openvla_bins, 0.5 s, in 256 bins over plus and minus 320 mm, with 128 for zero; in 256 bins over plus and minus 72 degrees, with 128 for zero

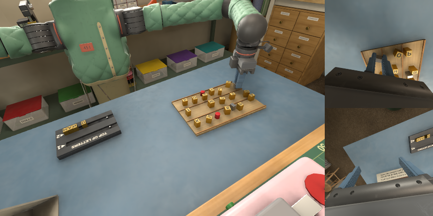R -574 -35 364, 8 74 66, 93 -30 22, 110. L 304 -100 685, 8 75 66, -3 67 -75, 17. Camera 442, -8 -74 -66

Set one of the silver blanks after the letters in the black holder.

128 128 128 128 128 128 255 114 120 116 128 126 126 23
